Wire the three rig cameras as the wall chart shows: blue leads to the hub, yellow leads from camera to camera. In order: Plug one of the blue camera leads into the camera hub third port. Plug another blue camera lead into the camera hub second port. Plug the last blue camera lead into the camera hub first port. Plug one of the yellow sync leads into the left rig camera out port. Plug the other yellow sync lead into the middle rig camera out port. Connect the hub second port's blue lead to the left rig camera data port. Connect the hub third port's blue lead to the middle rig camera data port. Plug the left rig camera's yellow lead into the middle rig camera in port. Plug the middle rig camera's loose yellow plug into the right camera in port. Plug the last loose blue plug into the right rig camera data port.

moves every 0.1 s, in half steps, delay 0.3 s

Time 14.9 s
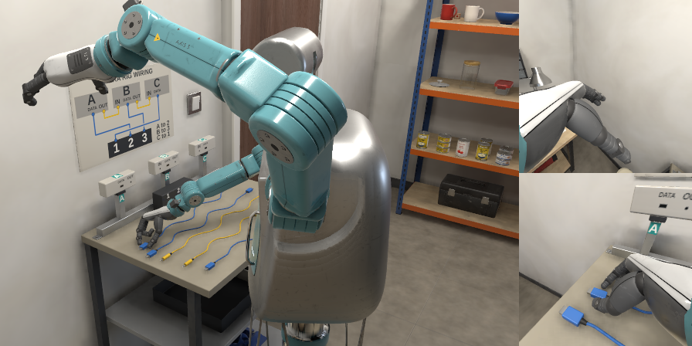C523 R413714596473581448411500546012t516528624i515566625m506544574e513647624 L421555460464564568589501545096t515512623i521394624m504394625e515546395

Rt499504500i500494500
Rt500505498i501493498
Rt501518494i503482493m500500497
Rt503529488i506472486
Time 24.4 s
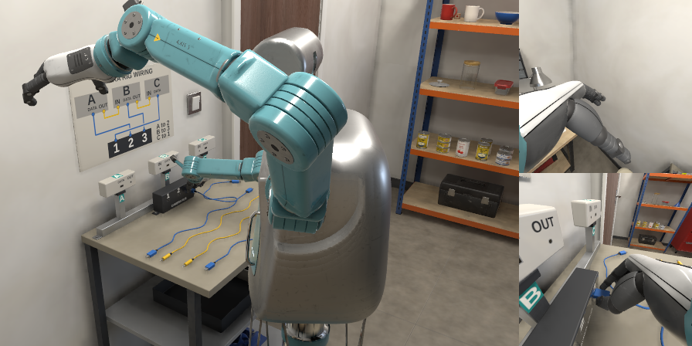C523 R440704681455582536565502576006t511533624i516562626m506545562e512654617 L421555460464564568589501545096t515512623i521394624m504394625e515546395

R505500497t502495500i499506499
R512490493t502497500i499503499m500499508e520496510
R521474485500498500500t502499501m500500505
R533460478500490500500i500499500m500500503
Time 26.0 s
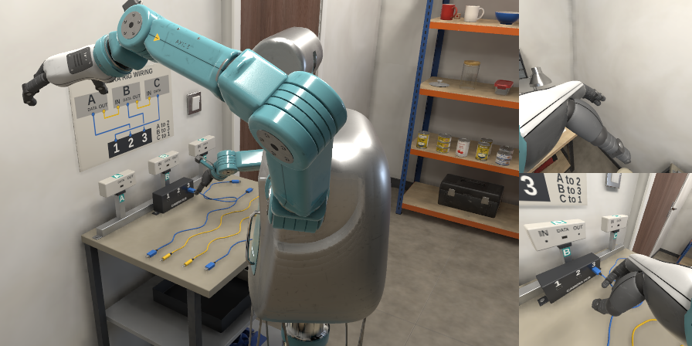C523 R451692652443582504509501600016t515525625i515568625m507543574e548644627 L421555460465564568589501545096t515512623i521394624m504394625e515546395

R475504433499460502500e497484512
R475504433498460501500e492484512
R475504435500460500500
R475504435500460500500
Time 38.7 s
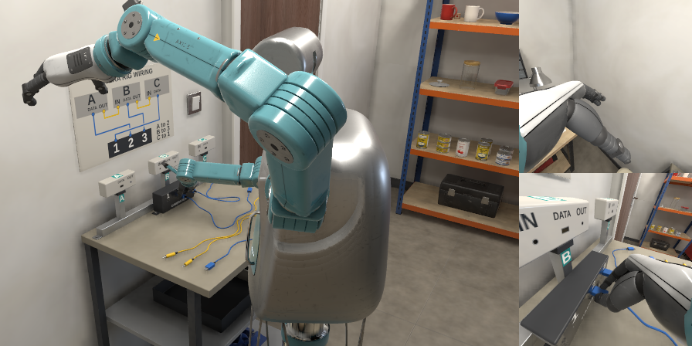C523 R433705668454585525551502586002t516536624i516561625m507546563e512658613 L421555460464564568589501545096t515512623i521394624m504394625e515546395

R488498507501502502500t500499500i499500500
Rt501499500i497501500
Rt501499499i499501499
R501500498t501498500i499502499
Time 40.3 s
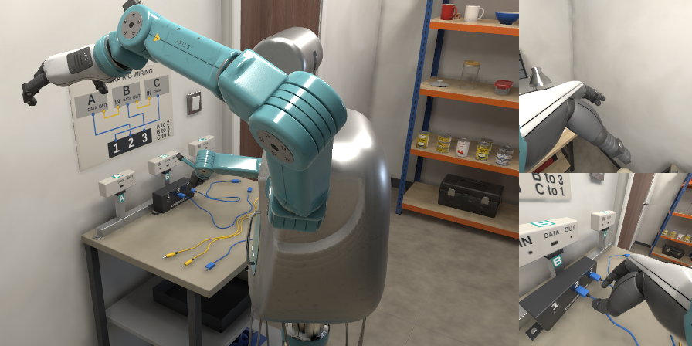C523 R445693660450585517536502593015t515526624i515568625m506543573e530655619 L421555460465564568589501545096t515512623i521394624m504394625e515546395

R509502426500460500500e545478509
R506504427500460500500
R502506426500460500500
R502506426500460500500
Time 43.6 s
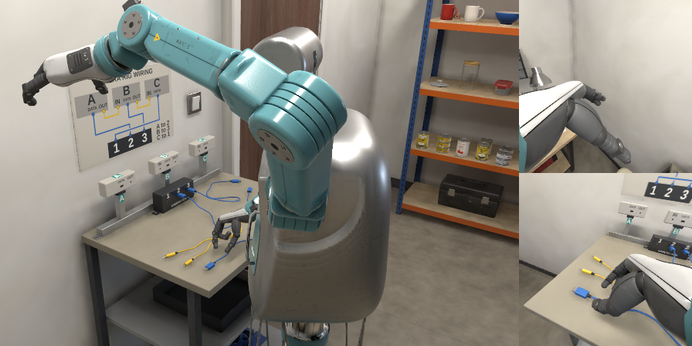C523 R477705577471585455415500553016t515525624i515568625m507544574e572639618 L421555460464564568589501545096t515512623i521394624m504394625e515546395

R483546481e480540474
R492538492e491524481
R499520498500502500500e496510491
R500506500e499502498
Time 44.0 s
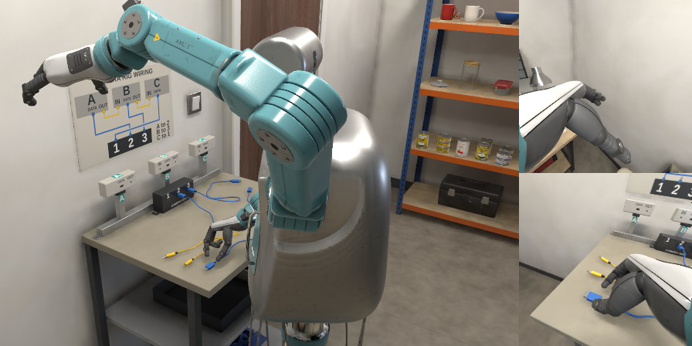C523 R471709570470585456417500555016t515525624i515568625m507544574e567649612 L421555460464564568589501545096t515512623i521394624m504394625e515546395

Re501500498
R500504500
hold
hold
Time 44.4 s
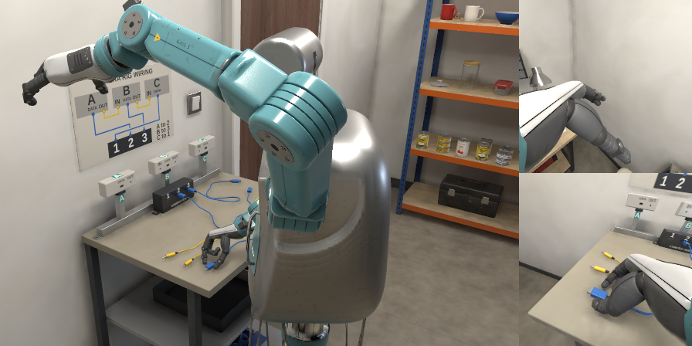C523 R470714569470585456417500556015t516526624i515568625m507544574e566652610 L421555460464564568589501545096t515512623i521394624m504394625e515546395

Rt499504500i500495500
hold
Rt499504500i500495500
Rt499505500i500495500
Ri500495500
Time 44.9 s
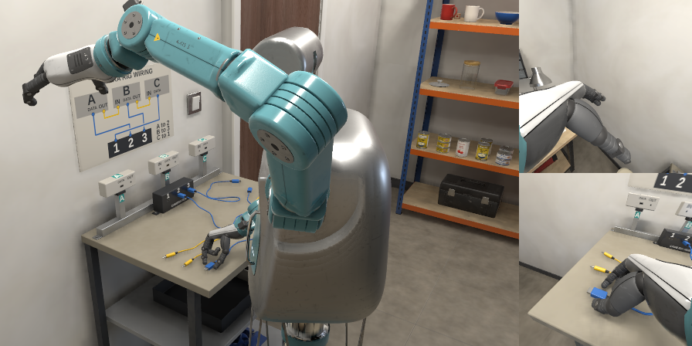C523 R470714569470585456417500556015t516526624i515567625m507544574e566652610 L421555460464564568589501545096t515512623i521394624m504394625e515546395

Rt499505500i501494500
Rt499505500i501494500
Rt499507498i501493498
Rt501519493i503482492m500500497
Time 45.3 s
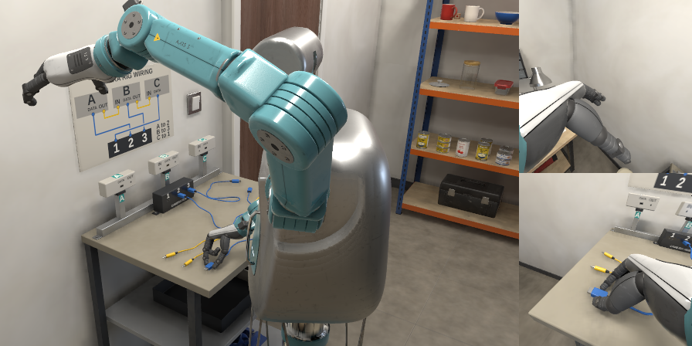C523 R470714569470585456417500556007t516530625i515561626m507544574e566652610 L421555460464564568589501545096t515512623i521394624m504394625e515546395

Rt502531487i505472485
Rt502533485i506470484m500500497
Rt502533485i506470484m500500497
Rm500500497
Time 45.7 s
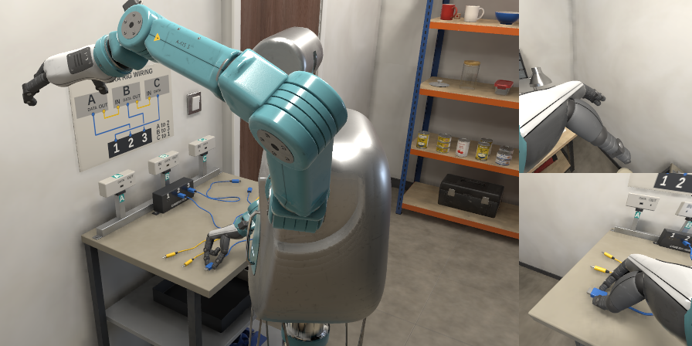C523 R470714569470585456417500556005t517531625i516558626m507544574e566652610 L421555460464564568589501545096t515512623i521394624m504394625e515546395

Rm500500497
Rm500500497
R499500504
R487488511m500500497
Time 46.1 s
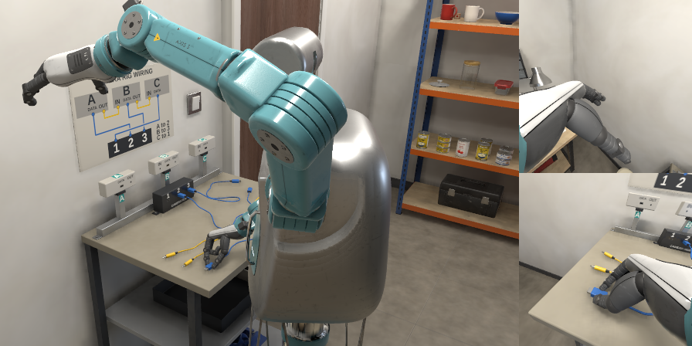C523 R470714569470585456417500556003t517532624i516557625m507544569e566652610 L421555460464564568589501545096t515512623i521394624m504394625e515546395

R471474521
R457464536500506500500t502526489i505475488m500500497
R448462550500514500500t501519494i503482493m500500497
R449468554500526500500t501515495i503486495
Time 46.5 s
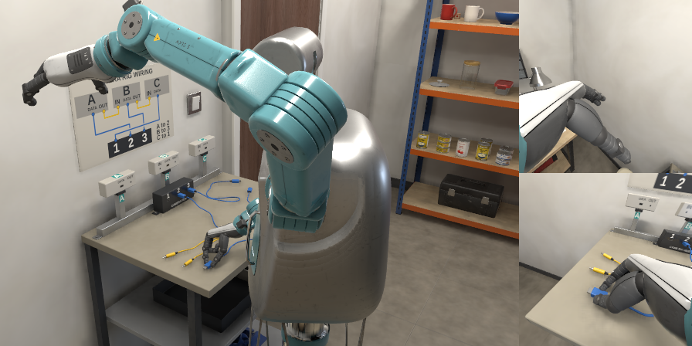C523 R468713570470585456417500556003t516532624i516557625m507544566e565652611 L421555460464564568589501545096t515512623i521394624m504394625e515546395

R456478554501534498500m500501499
R460486553501538498500
R461490556500538500500e480530476
R465492559500538500500t501517494i501483493e477530477
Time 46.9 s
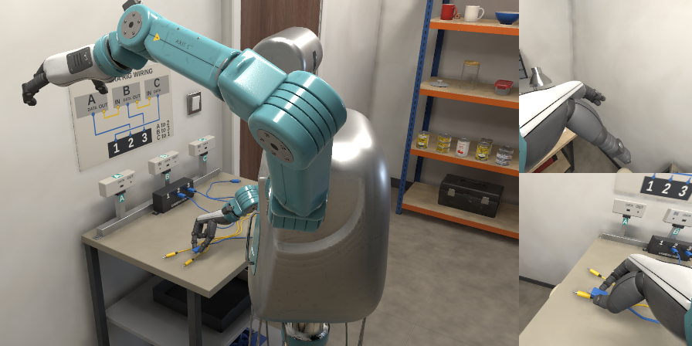C523 R458706580465585460425500566004t516532624i517558626m507544563e559652615 L421555460464564568589501545096t515512623i521394624m504394625e515546395

R469492560502538501500t501515495i501484494e474530476
R472490561502540501500t501517495i502483494e472528473
R474490561502540501500t501515495i502485494
R476490562501538498500t501517494i503483493
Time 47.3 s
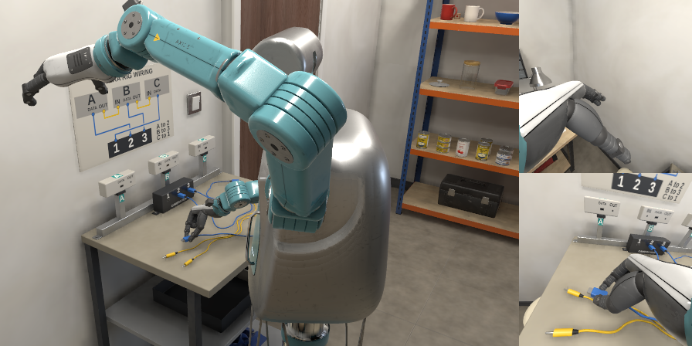C523 R450704593456585471446501584005t516532624i516558625m507545562e554658610 L421555460465564568589501545096t515512623i521394624m504394625e515546395

R478490564501538498500t502515495i503484494
R481488565500538500500t502517495i503483494
R486488565502538501500t502515495i503485494e460516487
R488488565502538499500t501515495e457512492
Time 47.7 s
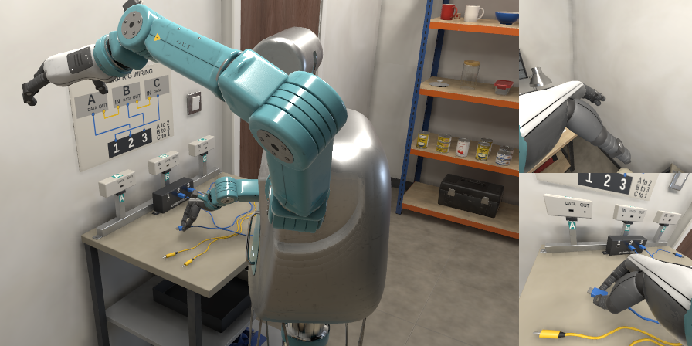C523 R444702606450585484471501596005t516532624i516558625m507545562e548664605 L421555460464564568589501545096t515512623i521394624m504394625e515546395

R486488565501538498500t501517494i502483493e453510491
R485490567500538500500t501515495i502485494e449510490
R487492567500540500500e448508492
R487498567500540500500
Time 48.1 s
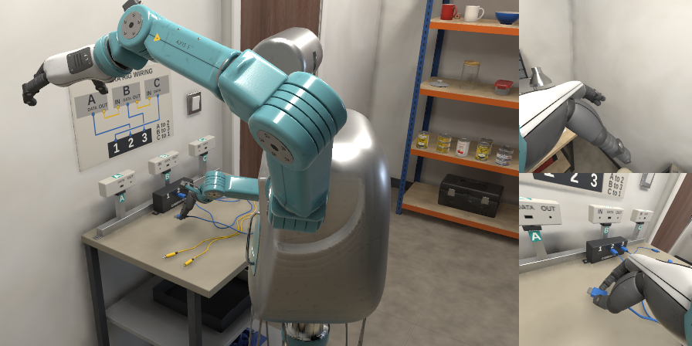C523 R441699621448586499498500600005t516532624i517558625m507545562e540667602 L421555460464564568589501545096t515512623i521394624m504394625e515546395

R485502567502538499500t502517495i503483494
R486512565502538499500
R483520562500538500500t502520493i503480492
R477528560500534500500t503523491i503476489
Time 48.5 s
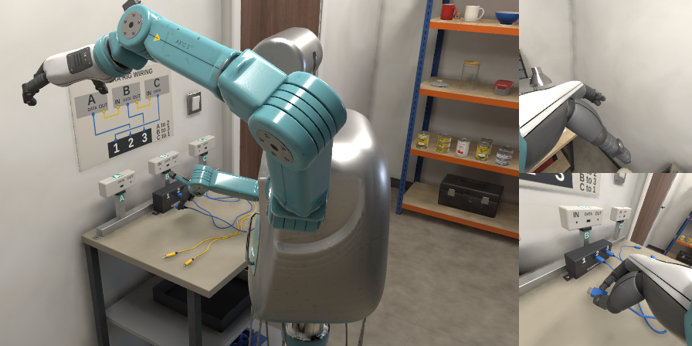C523 R438698635450586513526501596005t516532624i517558625m507545562e529669601 L421555460464564568589501545096t515512623i521394624m504394625e515546395

R471528558502530499500t503526489i502473487
R474520540502518499500t504529488i502470485
R479508521500506500500t504532485i506468483
R490502507
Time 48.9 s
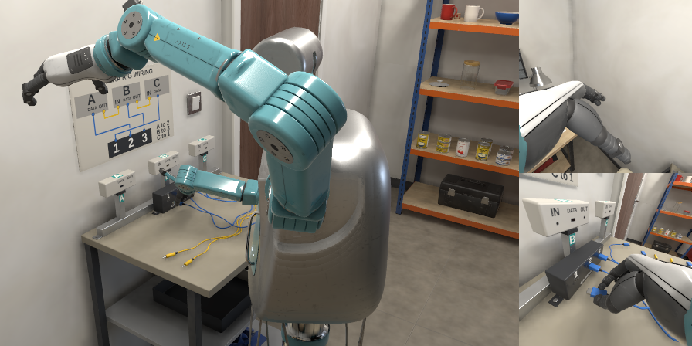C523 R434703649456586525550500587004t516533624i517558626m507545562e516668599 L421555460464564568589501545096t515512623i521394624m504394625e515546395

Rt503526490i504474488
Rt503518494i503481492m500500499
Rt502514495i502484494
hold
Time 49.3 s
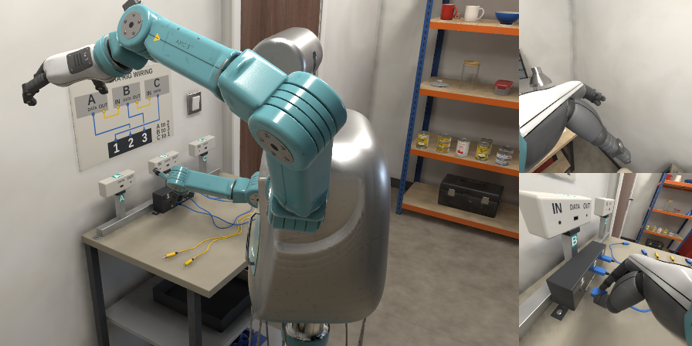C523 R431705653457586528555500584004t516533624i516558626m507545562e508666599 L421555460464564568589501545096t515512623i521394624m504394625e515546395

Ri502485494m500500501
hold
hold
hold
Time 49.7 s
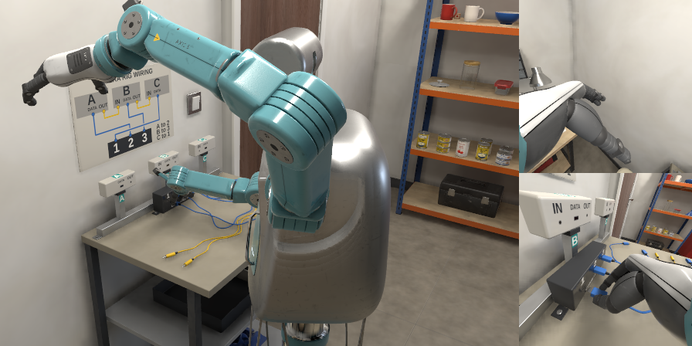C523 R431705653457586528554500584005t517532624i516558626m507545562e508666599 L421555460464564568589501545096t515512623i521394624m504394625e515546395

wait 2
R495498505
R489496509
R487496509
R490500506502500501500
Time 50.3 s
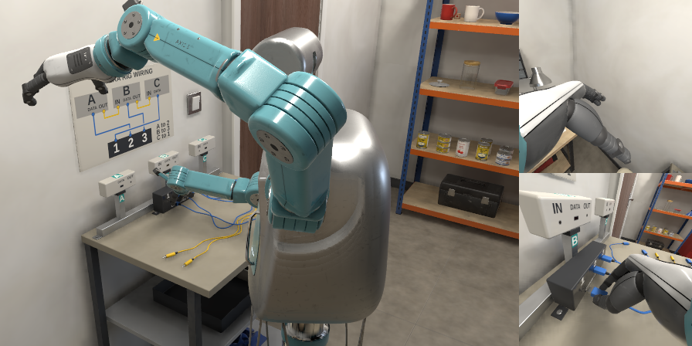C523 R431705653457586528554500584005t517532624i516559625m507545563e508666599 L421555460464564568589501545096t515512623i521394624m504394625e515546395

R493500504
R493500504500502500500
R493500504500504500500
R491500504499506502500
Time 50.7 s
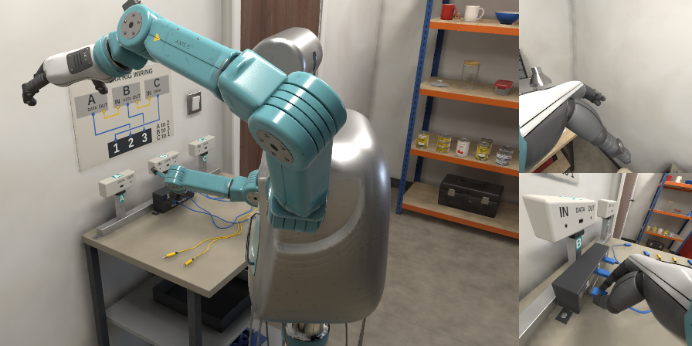C523 R428704655457586529554499584005t517532624i516559625m507545563e505664599 L421555460464564568589501545096t515512623i521394624m504394625e515546395

Rt502518495i503481493
Rt503521493i504478491
Rt504524491i505475489
Rt505527489i506472487
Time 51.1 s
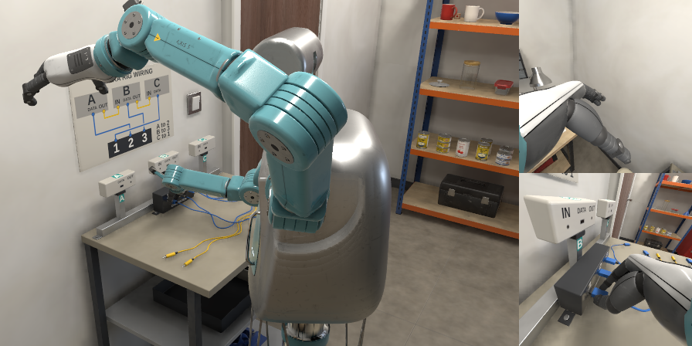C523 R427704655458586529557500582004t516533624i516559625m507545563e503664599 L421555460464564568589501545096t515512623i521394624m504394625e515546395

Rt505530487i506469484
R493500502500502500500t506531486i507468483
R490500506498508501500
R486500506497512503500
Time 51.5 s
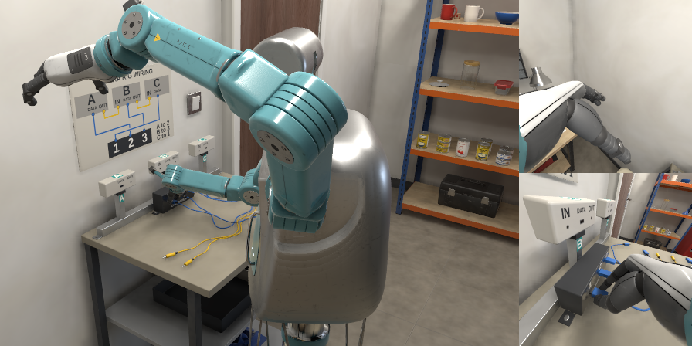C523 R427704655458586530557500582004t516533624i516558625m507545563e503664599 L421555460464564568589501545096t515512623i521394624m504394625e515546395

R485500508497512503500
R483500508497514503500
R479500507496518505500
R481502507496512505500
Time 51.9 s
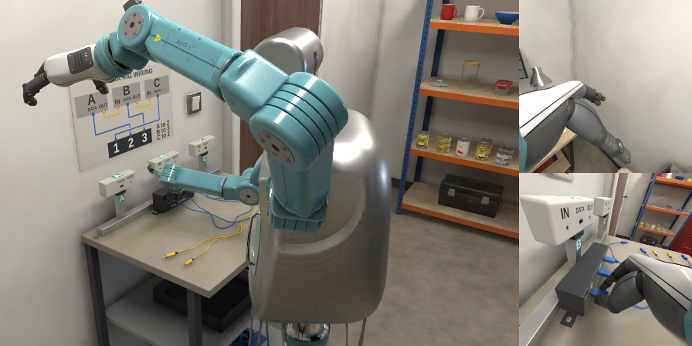C523 R427704656459586531562502578003t515534624i516559625m507545563e500663598 L421555460464564568589501545096t515512623i521394624m504394625e515546395

R488502513497498503500
R488500513499496504500
R485502508499508504500
R482502505499512502500t511530487
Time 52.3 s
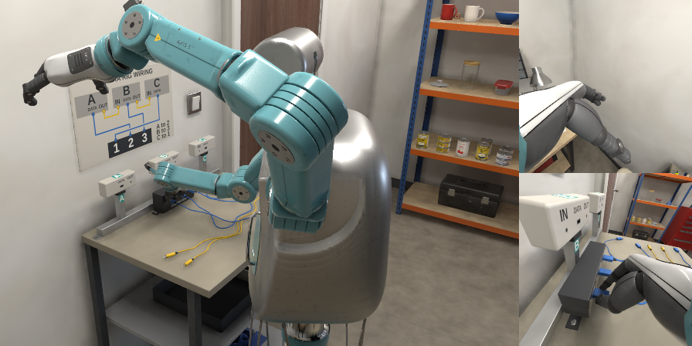C523 R425704656461586532569505573003t513534623i516559626m507545563e495660597 L421555460464564568589501545096t515512623i521394624m504394625e515546395

R483502508499504502500t508530487
hold
R487502509501496502500
hold
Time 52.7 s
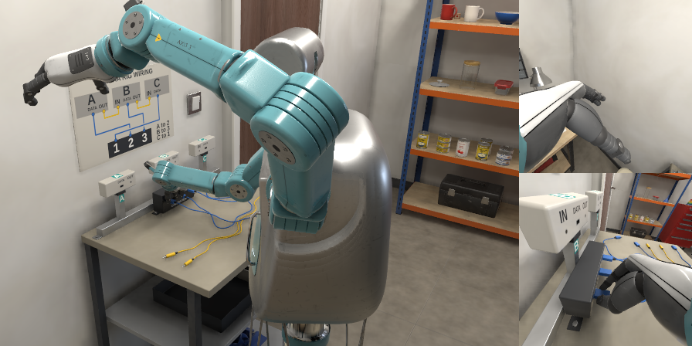C523 R425704656461586532571506570002t511535623i516559626m507545563e493659597 L421555460464564568589501545096t515512623i521394624m504394625e515546395

hold
R495502505502494501500e508500508
R500502500504488499500
R505502497507486498500
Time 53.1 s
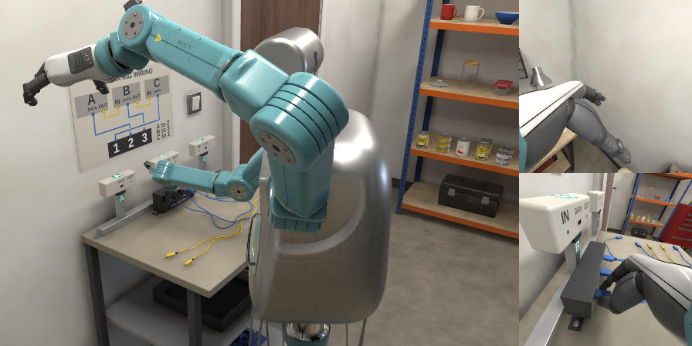C523 R424704657461586532570506571002t508535623i516559626m507545563e493659597 L421555460464564568589501545096t515512623i521394624m504394625e515546395

R507502496505488497500
Rt507530486
Rt505528488i506470485
Rt505531486i506468483
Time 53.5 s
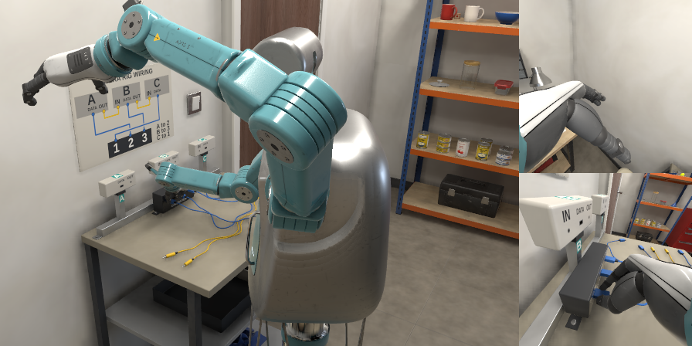C523 R425704656459586531565503576003t511534623i516559626m507545563e497661598 L421555460464564568589501545096t515512623i521394624m504394625e515546395

hold
hold
R498500501t502516494i502483493
R493500504500502500500t500499500i499500500
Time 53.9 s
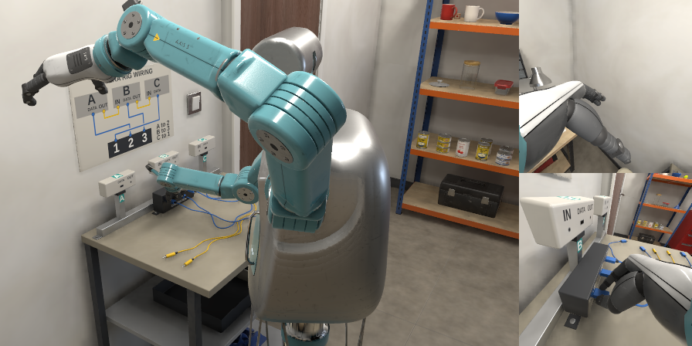C523 R425704656459586531564503577003t512534623i517559626m507545563e498661598 L421555460464564568589501545096t515512623i521394624m504394625e515546395

R493500504i500501500
R495502503502502501500t501499500i500501500
R499502502t501499500i500501500
R502500499500500500500t501498500i500502500
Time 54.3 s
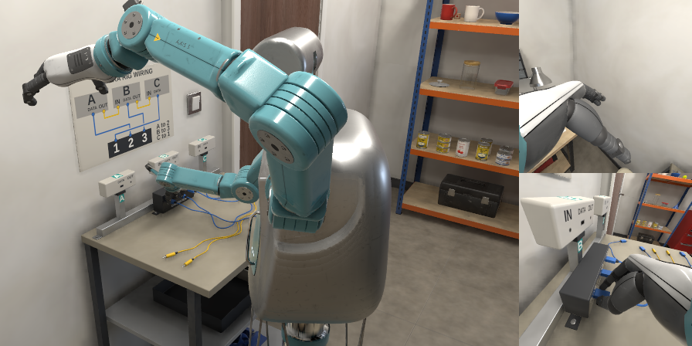C523 R425704657459586531564503576005t510533623i516560626m507545563e497661598 L421555460464564568589501545096t515512623i521394624m504394625e515546395

R505500497t503493500i500507499m500498503
R507498496500498500500t503494501i499506500m500499504
R513486491t503497501i499504500m500499507
R520472487500496500500m499499507
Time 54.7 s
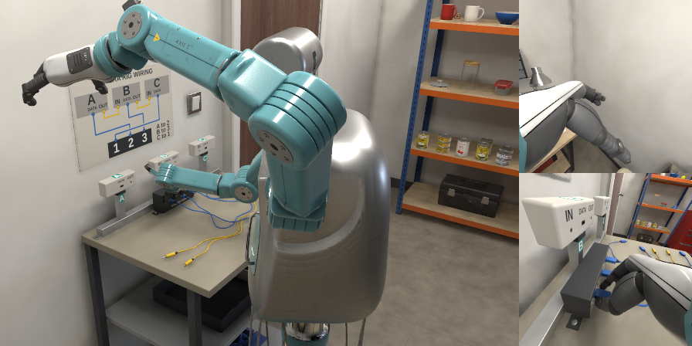C523 R425704657459586532565502576009t511530623i516562626m507545563e496661598 L421555460464564568589501545096t515512623i521394624m504394625e515546395

R530462482500488500500m500498504
R535460479500480500500m500500503
R540462478500476500500
R540464478501472498500
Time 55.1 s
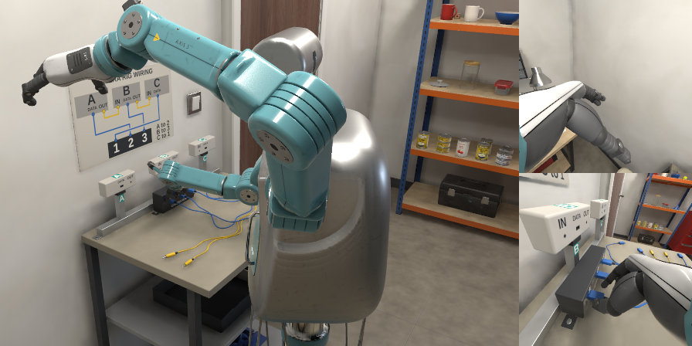C523 R428701654458586531563502578015t515526624i515568626m506543571e500663598 L421555460465564568589501545096t515512623i521394624m504394625e515546395

R540468476499470498500m500501502e574506525
R540472478498470499500
R532480482500478500500
R520486489500486500500
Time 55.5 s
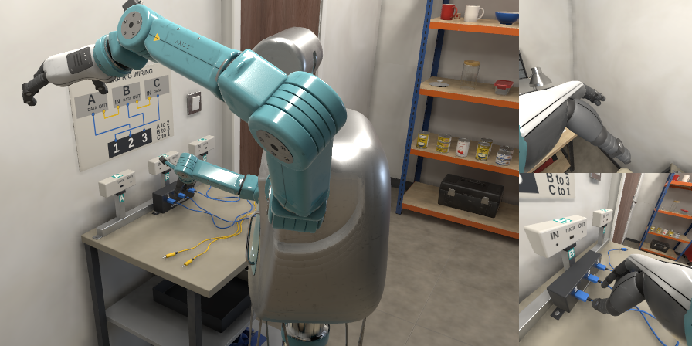C523 R436692649454586523547502588014t515526624i515568626m507543573e514667601 L421555460465564568589501545096t515512623i521394624m504394625e515546395

R508492494500492500500
hold
hold
hold
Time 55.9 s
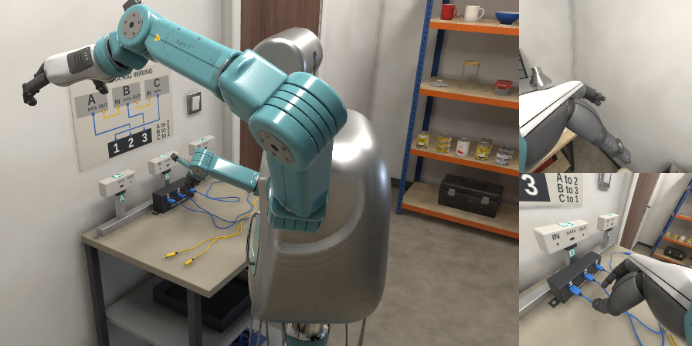C523 R442688646451586516534502594015t515526624i515568626m507544574e526667604 L421555460465564568589501545096t515512623i521394624m504394625e515546395

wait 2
Rt500496501i499505501
Rt500485502i499518502
Rt500472501i500529500
Rt501470498i501529497
Rt501477496i501519496
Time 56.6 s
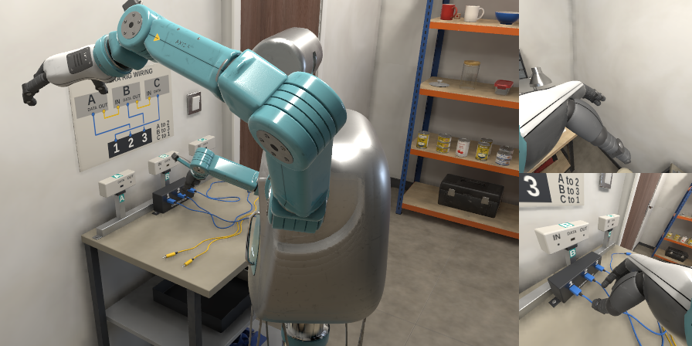C523 R442688646451586515533502594019t515524625i515571627m507544574e527667604 L421555460464564568589501545096t515512623i521394624m504394625e515546395

hold
hold
hold
hold
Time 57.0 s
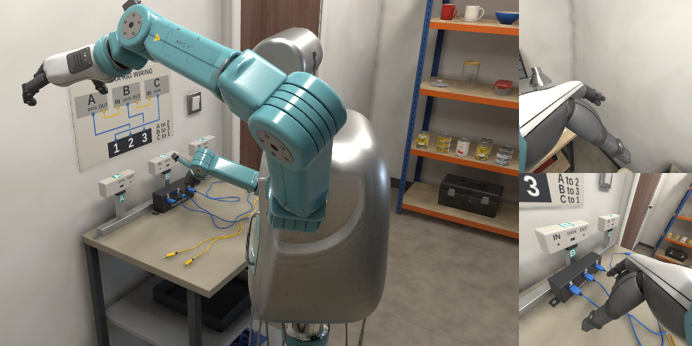C523 R442688646451586515533502594068t515491624i515604624m507544574e527667604 L421555460464564568589501545096t515512623i521394624m504394625e515546395

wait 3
R500502485500492500500t500504501i500499500
R501504467499484502500t500512502i500494502
R498506448501474502500t500515500i500489501
R498508435501466504500t500514496i500489500
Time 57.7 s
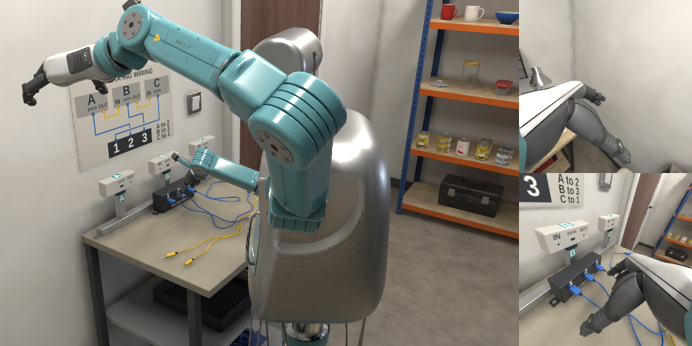C523 R442688646451586515533502594071t516488623i515605624m507544574e527667604 L421555460464564568589501545096t515512623i521394624m504394625e515546395

R495508428501462504500t500511490i500491496e546498500
R496508426501462504500t500512484i500490489e543494504
R496508426503462505500t500510487i500488483e539494503
R496512426501462504500t501512492i501490487e537494502
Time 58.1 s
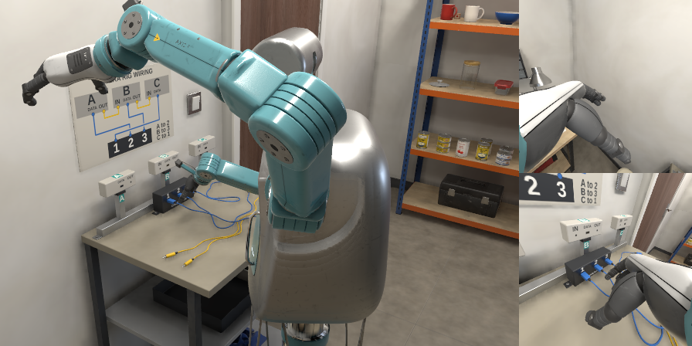C523 R441690634447585505513502599047t516506622i515591625m507544574e533667603 L421555460465564568589501545096t515512623i521394624m504394625e515546395

R498514427501462504500t501510497i501491493e534492503
R499514429501462504500t501510499i501491498e532490505
R503518430501462504500i501494500e531488507
R507526431501462504500i500495500e531488509
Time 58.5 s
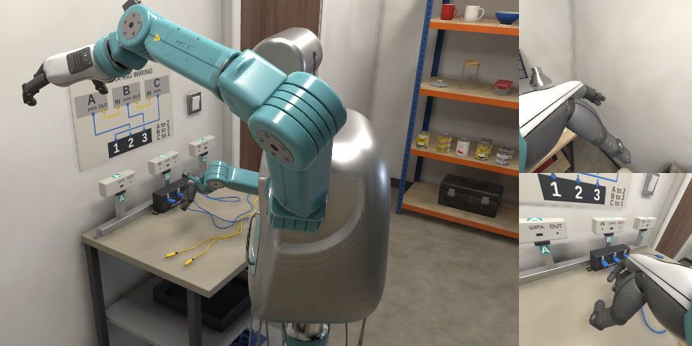C523 R440692618445583492486501599025t517520607i516576609m507544574e541666603 L421555460465564568589501545096t515512623i521394624m504394625e515546395

R510532434501462504500t499495499i500498499e533486509
R516538438501464504500t500501498i502492497m500500498e530484511
R521546441501468504500t500501500i500498500m499500500
R526552445499472502500
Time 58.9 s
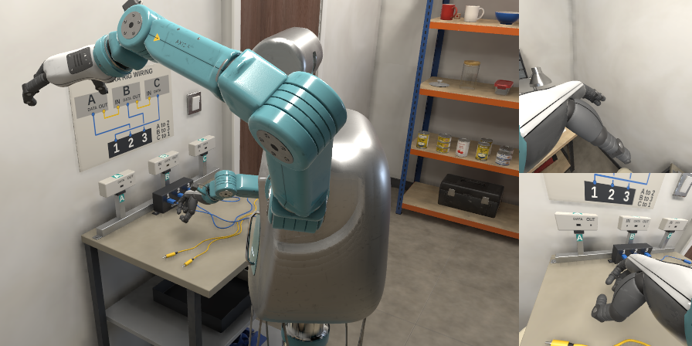C523 R441696602447582478460498592013t517528607i517568608m507544574e548664605 L421555460465564568589501545096t515512623i521394624m504394625e515546395

R523546457499482502500t500502500i500498500m500499500
R517534469t500501500i500501500m500500501
R509518484
R504506495
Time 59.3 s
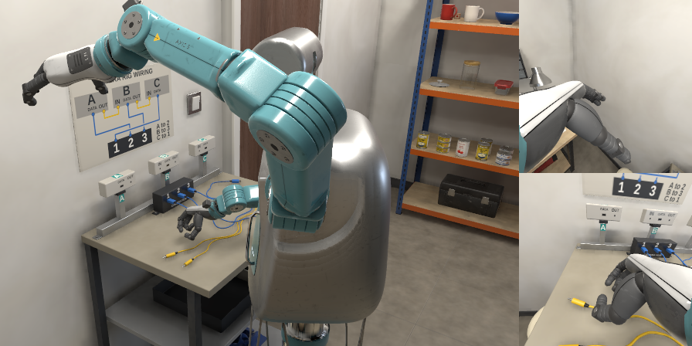C523 R446706590451581467441497580012t517528606i518565607m506544574e554662605 L421555460464564568589501545096t515512623i521394624m504394625e515546395

hold
hold
hold
hold
hold
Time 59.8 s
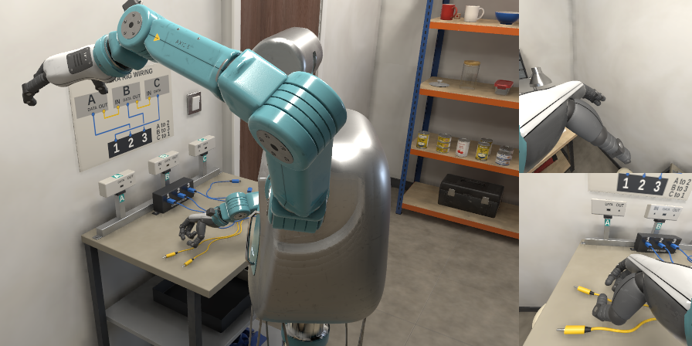C523 R447709587451580466440497580011t517529606i518566607m506544575e556663602 L421555460464564568589501545096t515512623i521394624m504394625e515546395

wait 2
R487502494
R474506489
R460512480500502500500
R453520476
R460534480
R475546487e471516477
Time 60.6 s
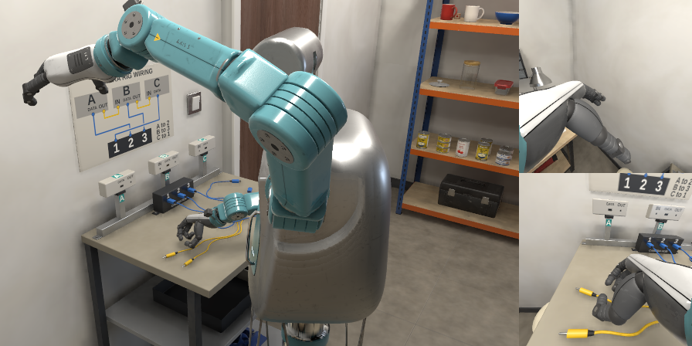C523 R445709586451580466440497580011t517529606i518566607m506544575e554665601 L421555460464564568589501545096t515512623i521394624m504394625e515546395

R490538493e485508485
R497520497
R500508500
hold
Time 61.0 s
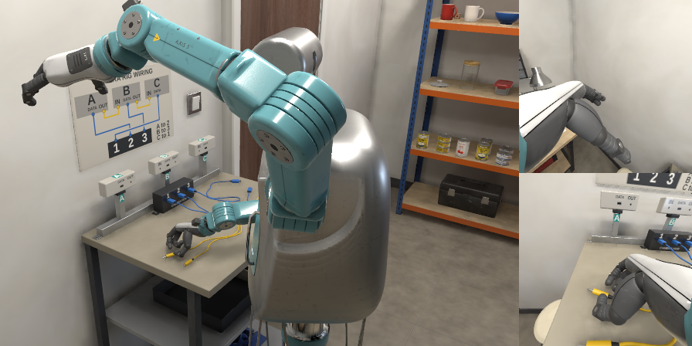C523 R437716582451580467441497580011t517529606i518566607m506544575e546669595 L421555460464564568589501545096t515512623i521394624m504394625e515546395

Rt500499501
hold
hold
Rt499504501i500496500
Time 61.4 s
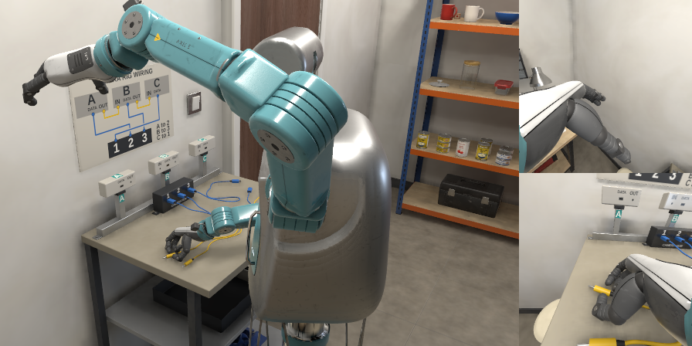C523 R436718582450580467440497580011t518529605i518566607m506544575e545670594 L421555460464564568589501545096t515512623i521394624m504394625e515546395

hold
Rt499504501i500496501
Ri500495500
Ri500495500
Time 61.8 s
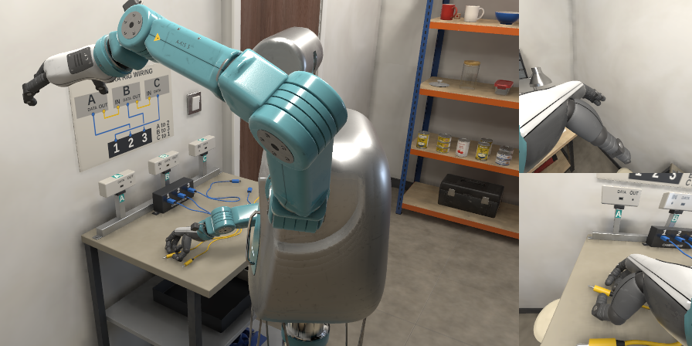C523 R436718582450580466440497580010t518530606i518565607m506544575e545670594 L421555460464564568589501545096t515512623i521394624m504394625e515546395

Rt499502500i501495500
Rt499502500i501495500
Ri501495500
Rt499501499i500497498m500500499
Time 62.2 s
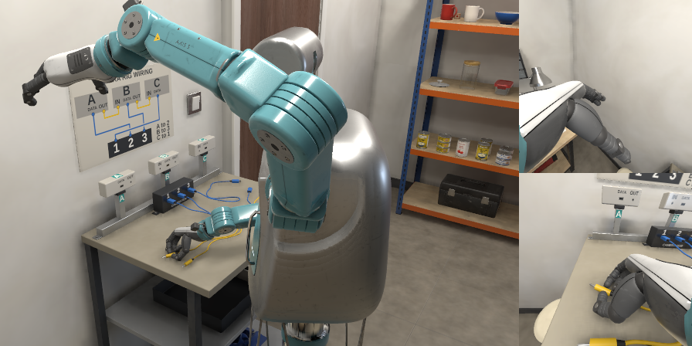C523 R436718582450580466440497580003t518533606i518559608m506544575e545670594 L421555460464564568589501545096t515512623i521394624m504394625e515546395

Rt500507496i501493495m500500497
Rt500512493i502489492
Rt501513493m500500497
Rt501514493i502487492m500500497
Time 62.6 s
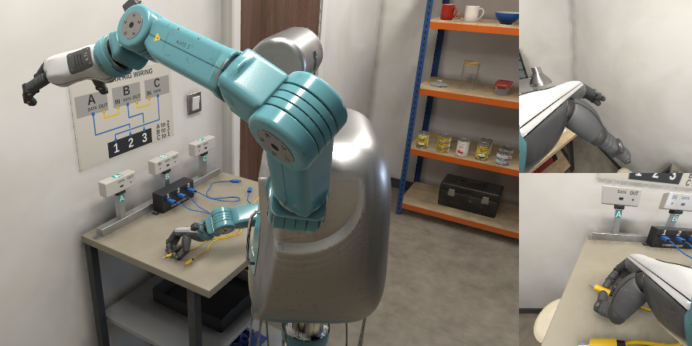C523 R436718582450580467440497580001t519534606i519556609m506544574e545670594 L421555460464564568589501545096t515512623i521394624m504394625e515546395

Rm500500497
Rm500500497
Rm500500497
hold
